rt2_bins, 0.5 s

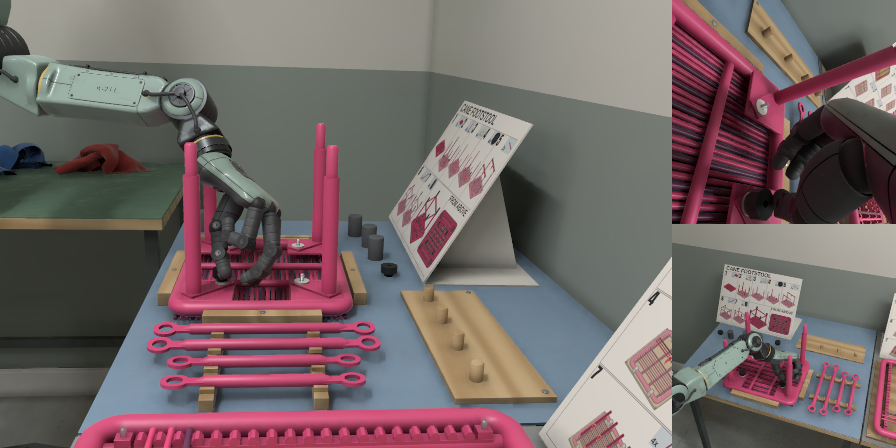R 546 -107 58, -8 -41 -91, 98 -21 1, 20, tips 14 43 145, 31 82 150, 8 82 150, -13 49 79. Base. Camera 834 -946 372, -16 95 -27, 98 18 3

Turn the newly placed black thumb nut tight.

0 136 148 128 128 128 128 163 132 121 129 128 128 128 128 128 128 128 128 128 128 128 128
